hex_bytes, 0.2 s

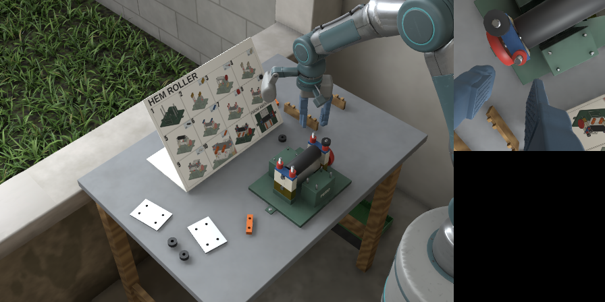R 191 1014 1101, 1 100 0, -100 1 2, 38. Base. Camera 1189, -2 72 70, 100 3 0

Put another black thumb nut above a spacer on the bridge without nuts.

5E29579997F57F948F93C800800800
